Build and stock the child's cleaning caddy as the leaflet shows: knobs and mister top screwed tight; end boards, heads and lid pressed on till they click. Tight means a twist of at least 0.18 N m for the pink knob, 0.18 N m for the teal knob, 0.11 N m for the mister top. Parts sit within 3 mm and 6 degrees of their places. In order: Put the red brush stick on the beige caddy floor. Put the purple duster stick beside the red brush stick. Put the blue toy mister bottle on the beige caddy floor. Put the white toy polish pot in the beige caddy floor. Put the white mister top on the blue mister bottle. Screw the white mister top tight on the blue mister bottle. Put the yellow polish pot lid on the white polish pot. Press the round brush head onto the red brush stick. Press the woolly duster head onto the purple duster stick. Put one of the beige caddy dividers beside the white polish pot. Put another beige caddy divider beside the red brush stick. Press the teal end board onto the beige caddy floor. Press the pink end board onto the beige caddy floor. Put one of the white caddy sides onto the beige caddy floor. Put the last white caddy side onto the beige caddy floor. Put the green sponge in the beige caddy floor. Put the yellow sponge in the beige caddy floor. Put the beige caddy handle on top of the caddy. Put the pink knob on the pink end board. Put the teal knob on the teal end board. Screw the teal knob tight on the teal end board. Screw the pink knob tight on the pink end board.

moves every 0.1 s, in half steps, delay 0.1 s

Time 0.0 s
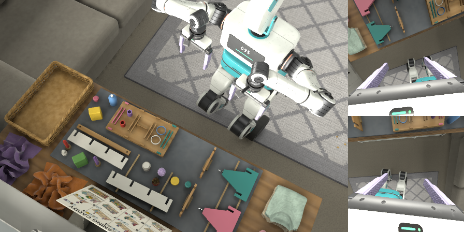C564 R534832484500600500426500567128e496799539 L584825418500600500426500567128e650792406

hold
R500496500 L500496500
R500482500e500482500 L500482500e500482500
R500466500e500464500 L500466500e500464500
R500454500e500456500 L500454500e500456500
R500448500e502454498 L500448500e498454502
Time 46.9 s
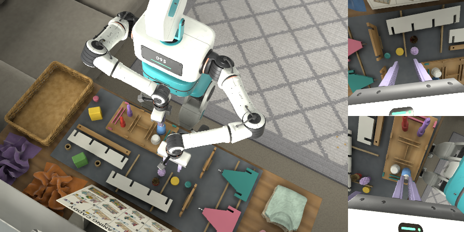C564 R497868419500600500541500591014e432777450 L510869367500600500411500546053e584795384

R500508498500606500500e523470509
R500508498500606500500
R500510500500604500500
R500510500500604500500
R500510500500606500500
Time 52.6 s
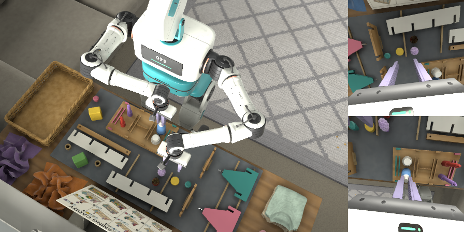C564 R497868420500600500420500560014e427791446 L510869367500600500411500546053e584795384

R500512500500606500500
R500512500500606500500
R500512500500606500500e507480504
R500512500500606500500e507480504
R500512500500606500500e507480504
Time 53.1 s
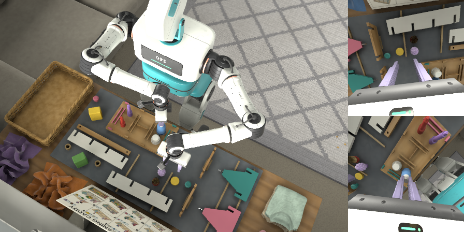C564 R497868420500600500509500600014e428786447 L510869367500600500411500546053e584795384

R500512500500604500500e509480504
R500512500500604500500e509480504
R500512500500606500500e511478505
R500512500500606500500e513476507
R500512500500606500500
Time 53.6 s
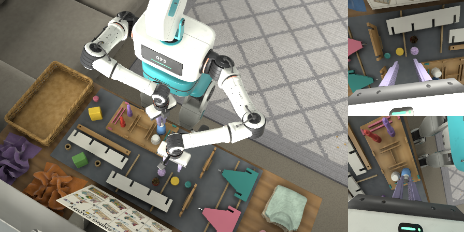C564 R497868420500600500589500546014e431780449 L510869367500600500411500546053e584795384

R500512500500606500500
R500512500500606500500
R500512500500606500500
R500512500500606500500
R500512500500606500500
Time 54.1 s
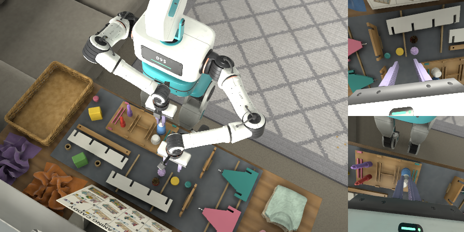C564 R497868420500600500587500450014e435772451 L510869367500600500411500546053e584795384

R500512500500606500500
R500512500500604500500
R500512500500604500500
R500512500500606500500
R498512500500600500500
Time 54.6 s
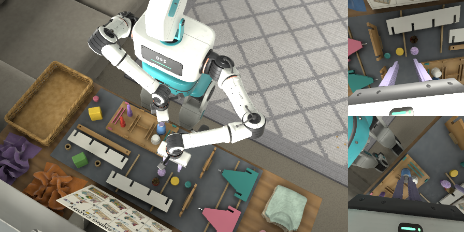C564 R497868420500600500504500400014e441764455 L510869367500600500411500546053e584795384

R498512500500562500500
hold
R500510500500504500500
hold
R500510500500500500514
R500506500500500500510
R500502500
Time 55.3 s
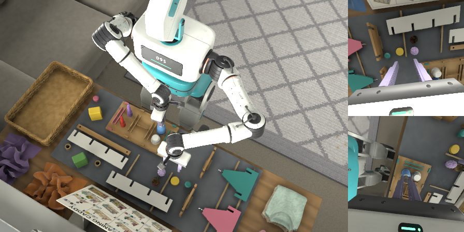C564 R497868420500600500467500405014e446760457 L510869367500600500411500546053e584795384

R500500500
R500500500500492500500
R500500500500456500500
R500502500500416500500
R500502500500398500500
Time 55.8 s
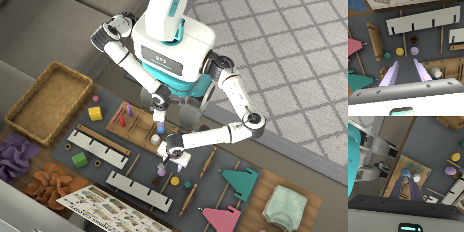C564 R497868420500600500491500400024e444761456 L511869367500600500411500546053e584795384

R498500500500396500500
R500500500500396500500
R500500500500396500500
R500500500500396500500
R500500500500396500500
